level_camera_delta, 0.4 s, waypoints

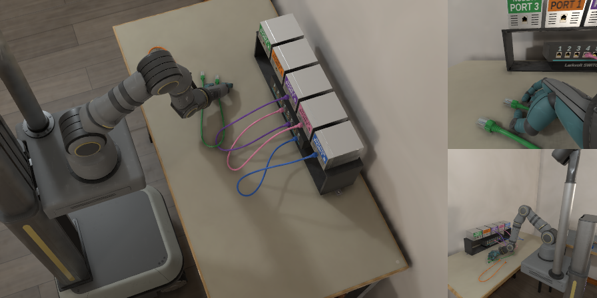R 11 1551 1013, -5 70 72, 100 0 7, 11, tips 14 23 90, 14 56 91, 6 37 62. Base. Camera 2351, 2 89 45, 100 -2 0

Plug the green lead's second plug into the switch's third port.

R500501500500501500493t500505500i500495500m500500500 B500500500
